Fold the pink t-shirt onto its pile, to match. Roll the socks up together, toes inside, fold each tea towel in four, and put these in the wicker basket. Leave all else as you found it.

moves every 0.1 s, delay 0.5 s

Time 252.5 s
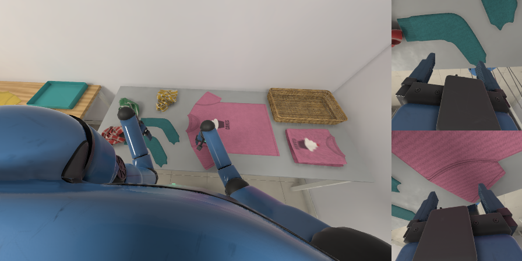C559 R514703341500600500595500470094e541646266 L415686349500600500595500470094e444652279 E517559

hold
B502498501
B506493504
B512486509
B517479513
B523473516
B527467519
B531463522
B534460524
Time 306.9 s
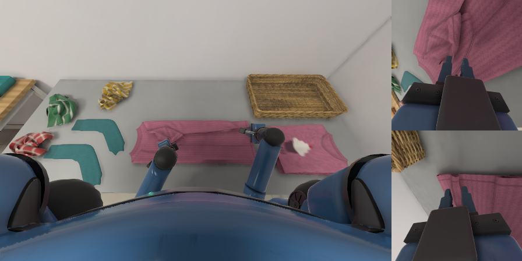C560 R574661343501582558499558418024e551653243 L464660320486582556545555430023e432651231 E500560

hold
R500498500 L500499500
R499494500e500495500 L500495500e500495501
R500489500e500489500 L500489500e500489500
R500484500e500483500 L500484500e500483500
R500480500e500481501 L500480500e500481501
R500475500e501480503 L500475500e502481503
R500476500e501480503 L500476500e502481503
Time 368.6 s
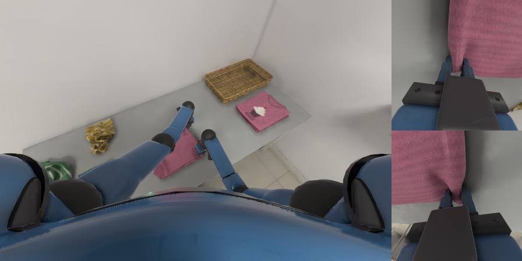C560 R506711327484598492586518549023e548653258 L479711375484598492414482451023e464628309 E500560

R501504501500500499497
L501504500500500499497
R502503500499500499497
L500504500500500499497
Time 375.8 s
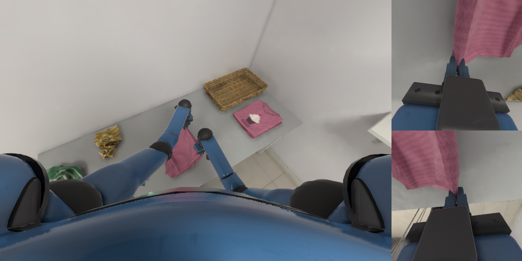C560 R507705327495600497587506549008e547653258 L480705375494600497413493451008e460634301 E500560

R520478506508500486500 L520477506508500486500
R521477507508500486500 L521476507508500486500
R521476507508500486500 L522476508508500485500
R522475507508500486500 L522476508508500485500
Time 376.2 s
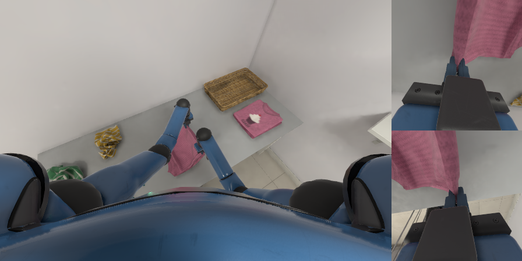C560 R511700328507600503587493549008e546653257 L484700376506600503413507451008e458638297 E500560

R524473509507500486500 L524474508507500486500
R526472509507500487500 L526472509507500487500
R527472509507500488500 L527471509507500488500
R528473509506500489500 L527472509506500489500
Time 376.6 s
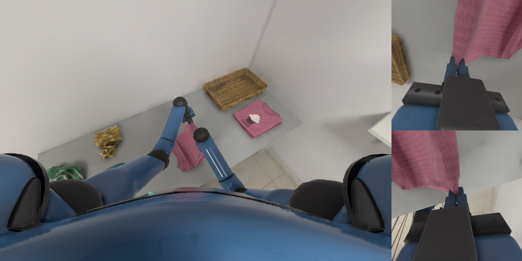C560 R520690331527595515583469546008e546653256 L493690379527595515417531453008e456641293 E500560

R527474510506500489500 L528473510506500490500
R527474510506500489500 L528474510506500490500
R528474510506500489500 L527474510506500489500
R528474510506500489500 L527474511506500489500
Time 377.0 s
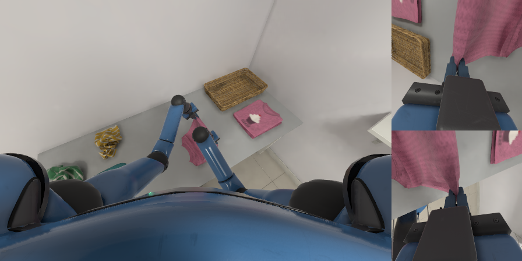C560 R531678335544586525575449542008e547653256 L504679383545586525425552458008e457641292 E500560

R527474511506500489500 L528474511506500490500
R528474511506500490500 L528474511506500490500
R528475511506500490500 L528475511506500490500
R528475511506500491500 L528475511506500491500
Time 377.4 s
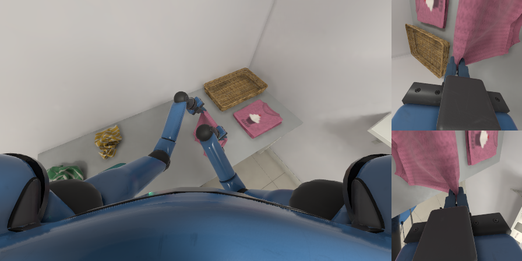C560 R543667339557575532566434537008e547653256 L516667387557575532434566463008e459639294 E500560

R528476511505500491500 L528476511505500491500
R528476512505501491500 L528476512505500491500
R528477512505500491500 L528477512505500491500
R527477512505500491500 L527477512505499491500
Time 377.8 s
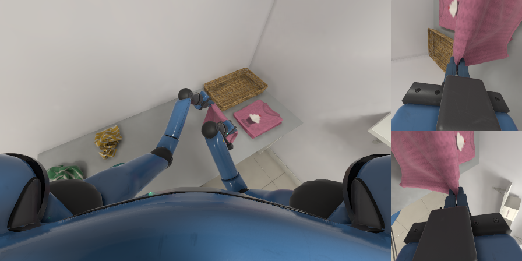C560 R557654344569561539553421530008e548653256 L530654393569561538447579470008e462637297 E500560

R525480510505500492500 L524480510505499492500
R521484509504500493500 L521484508504500494500
R515488506503500495500 L515487507503500495500
R509492504502500497500 L509491504502500497500
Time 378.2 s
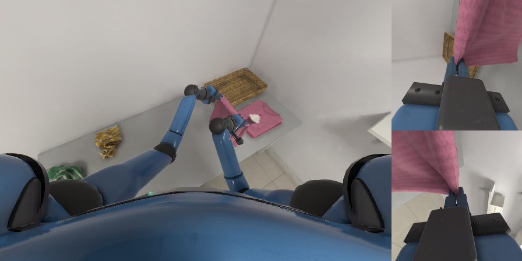C560 R568645349575551542544414525008e548653258 L541645397576550542456586475008e467633301 E500560

R504495502502500498500 L504495501501500498500
R501498500 L501498500
hold
hold
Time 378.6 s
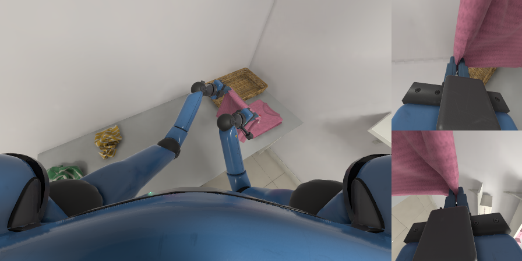C560 R579637354580539545534408519008e549653259 L551637402580539545466592481008e471629304 E500560

hold
hold
hold
hold
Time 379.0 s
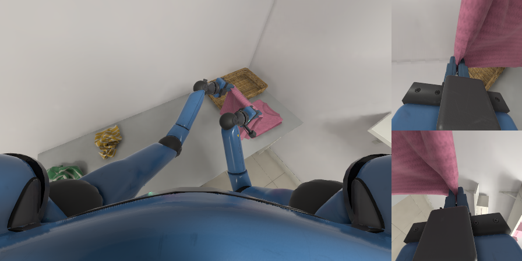C560 R580636354581537546533407518008e549653259 L553636403581537546468593481008e472628305 E500560

L500499499
hold
hold
hold
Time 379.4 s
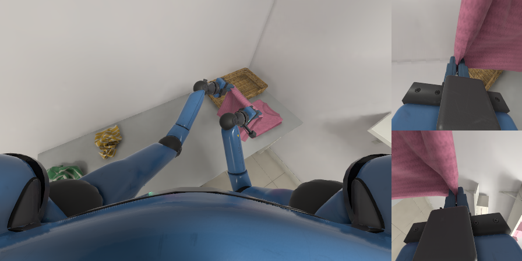C560 R580636354581537546533407518008e549653259 L553636403581537545468593481008e471628305 E500560

hold
hold
hold
hold
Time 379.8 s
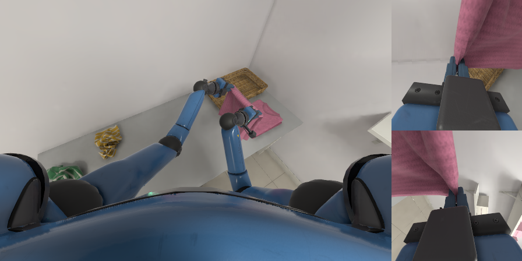C560 R580636354581537546533407518008e549653259 L553636402581537545468593481008e472628305 E500560

hold
hold
hold
hold
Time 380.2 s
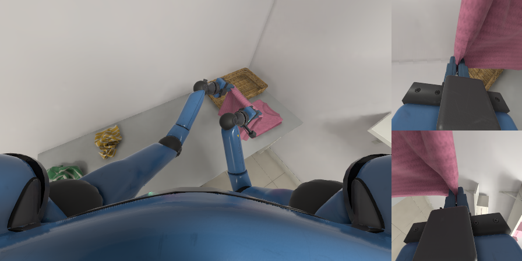C560 R580636354581537546533407518008e549653259 L553636402581537545468593481008e471628305 E500560

hold
hold
hold
B502497500
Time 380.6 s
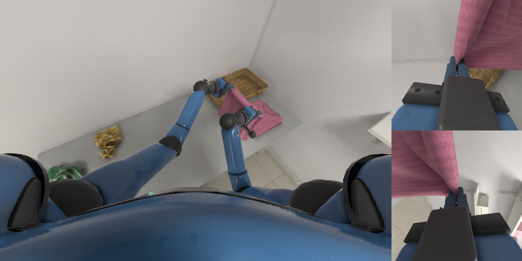C560 R580636354581537546533407518008e549653259 L553636402581537545468593481008e471628305 E500560

B505491500
B510483500
B514475499
B518468499
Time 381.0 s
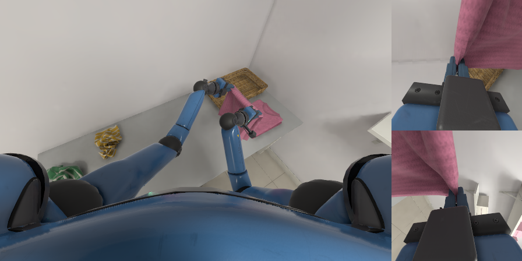C560 R580636354581537546533407518008e549653259 L553636402581537545468593481008e472628305 E500560

B522462500
B526457500
B528452499
L500500501 B530447499
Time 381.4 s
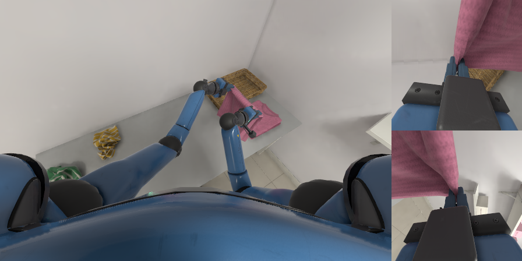C560 R581635355581537546532407518008e553653261 L553635403581537546468593482008e475628307 E500560

B532444500
B533442500
B534441499
B534441499
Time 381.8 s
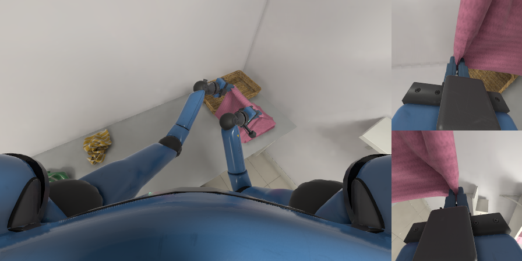C560 R580636354581537546533407518008e550653259 L553636402581537545468593481008e472628305 E500560

B534442500
B533443500
B531446499
B529450499
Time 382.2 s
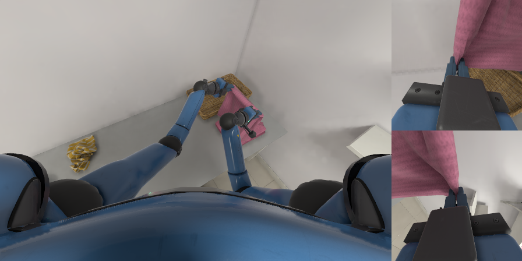C560 R580636354581537546533407518008e553653261 L553636403581537545468593481008e475628307 E500560

B526454500
B523459500
B520466499
B516473499
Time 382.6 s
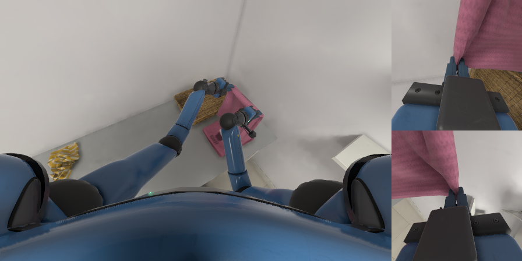C560 R580636354581537546533407518008e549653259 L553636402581537545468593481008e471628304 E500560

B512479500
B508487500
B503494500
hold
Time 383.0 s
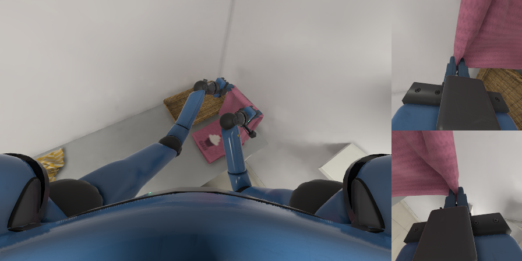C560 R580636354581538546533407518008e550653260 L553636402581538545467593481008e472628305 E500560

hold
hold
hold
hold
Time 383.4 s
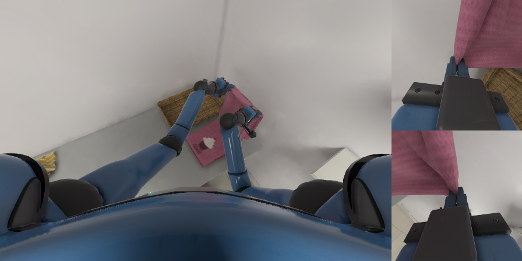C560 R580636354581538546533407518008e548653258 L553636402581538545467593481008e471628304 E500560

hold
hold
hold
hold
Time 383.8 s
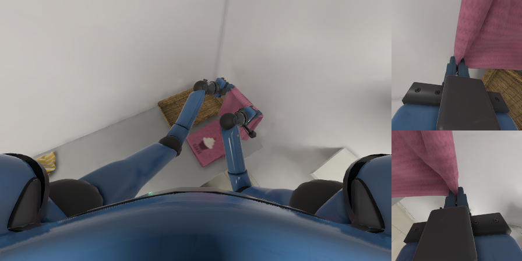C560 R580636354581537546533407518008e550653260 L553636403581537546468593481008e472628305 E500560

hold
hold
hold
hold
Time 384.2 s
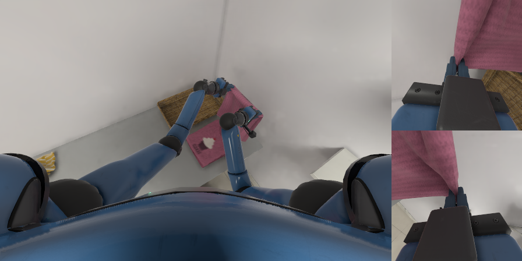C560 R580636354581537546533407518008e549653259 L553636402581537545468593481008e471628304 E500560

hold
hold
hold
hold
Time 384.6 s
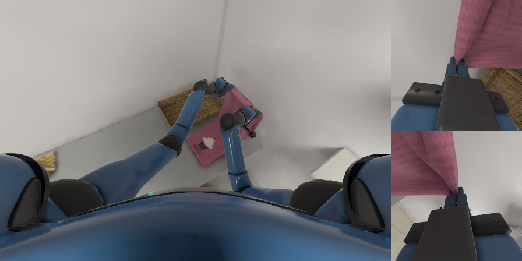C560 R580636354581537546533407518008e549653259 L553636403581537545468593481008e472628305 E500560

hold
hold
hold
hold
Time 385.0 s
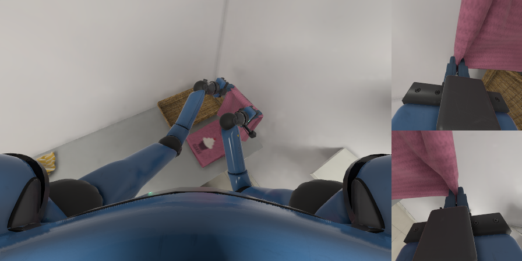C560 R580636354581537546533407518008e549653259 L553636403581537545468593481008e472628305 E500560

hold
hold
hold
hold
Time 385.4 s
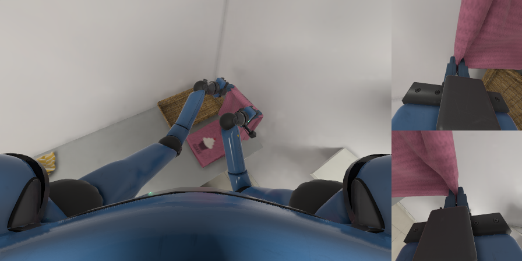C560 R580636354581537546533407518008e549653259 L553636403581537545468593481008e471628305 E500560

hold
hold
hold
hold
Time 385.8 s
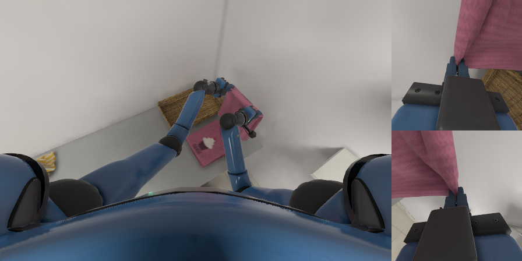C560 R580636354581537546533407518008e549653259 L553636403581537545468593481008e472628305 E500560

hold
hold
hold
R503500502 L502500502
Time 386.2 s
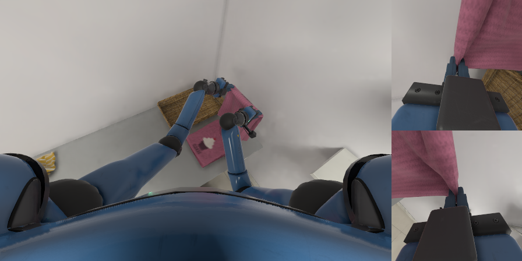C560 R580636354581537546533407518008e549653259 L553636403581537545468593481008e471628305 E500560

R506501505 L506501505
R510503509 L510503509
R513506512 L512506512
R514512512500499500500 L512512512500499501500
R512518511499499501500 L511518511500499502500
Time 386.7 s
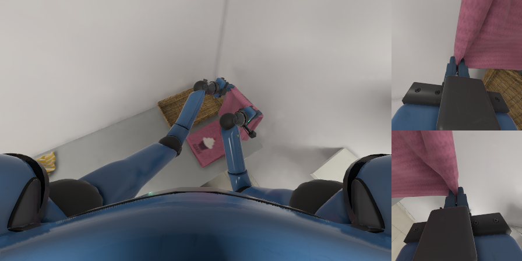C560 R580636354581537546533407518008e549653259 L553636403581537546468593481008e472628305 E500560

R507524505498500503500 L506524506498499503500
R501528501497500505500 L501528501497500505500
R498530498497500506500 L498530498497500506500
R496529497497500505500 L497528498497500505500
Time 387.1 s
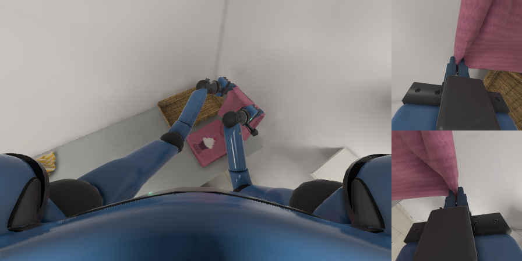C560 R585638359581537546533407518008e550652261 L558639407581537545468593481008e475622309 E500560

R492527495497500505500 L493527495497500505500
R487524492497499505500 L487524492498500505500
R483521489498499504500 L482521489498500504500
R480518488498500503500 L480518487498500503500
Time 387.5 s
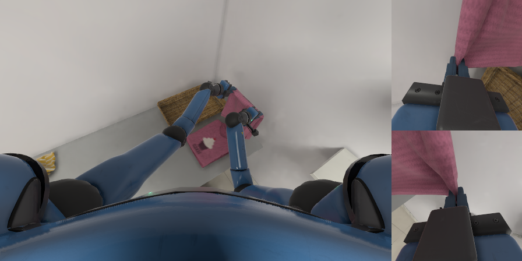C560 R587652361578545544539411522008e551652260 L560652409578545544461589478008e477617312 E500560

R478515487498500503500 L478516487498500503500
R478515486498500503500 L477515487498500503500
R478516486498500504500 L478516487498500503500
R479517487498500504500 L479517487498500504500
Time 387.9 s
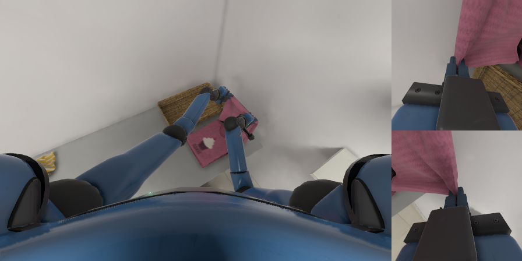C560 R583662358574551543544414526008e551653256 L556662407575551543455586475008e475621310 E500560

R480518488498500504500 L479518487498500504500
R480519488497500504500 L479518487497500504500
R479519487497500505500 L480519487497500504500
R480518487497500505500 L480519488498500505500
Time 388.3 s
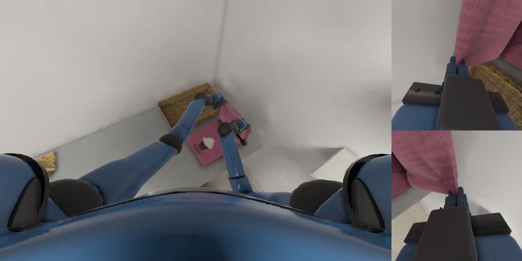C560 R573670352572556541549417528008e551653252 L545670401572556541451583472008e470629304 E500560

R480518488497500505500 L480519488497500505500
R480519488498501505500 L480518488497500504500
R480519487498500505500 L480519487497500504500
R479519487497500504500 L480519488497500505500
